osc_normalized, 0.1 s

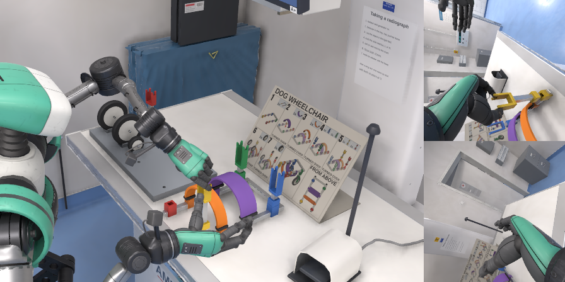R 510 -249 344, 59 80 11, 80 -56 -21, 96, tips 15 -12 123, 21 106 124, 4 106 125, -13 107 122, -28 104 102. L 520 13 223, 54 24 -81, -41 91 -1, 17, tips 15 -24 124, 15 -67 125, 7 -45 63, -10 -42 56, -22 -42 51. Base. Camera 276 -1116 1066, 19 83 -52, 98 -19 5

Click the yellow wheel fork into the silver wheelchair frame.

[0.000, 0.000, 0.000, 0.000, 0.000, 0.000, -1.00, 0.000, 0.000, 0.000, 0.000, 0.000, 0.000, 0.000, 0.000, 0.000, 0.000, 0.000, 0.000, 0.000, 0.000, 0.000, -0.001, -0.003, -0.027, 0.000, 0.000, 0.000, 0.95, 0.000, 0.000, 0.000, 0.000, 0.000, 0.000, 0.000, 0.000, 0.000, 0.000, 0.000, 0.000, 0.000, 0.000, 0.000, 0.000, 0.000, 0.000]
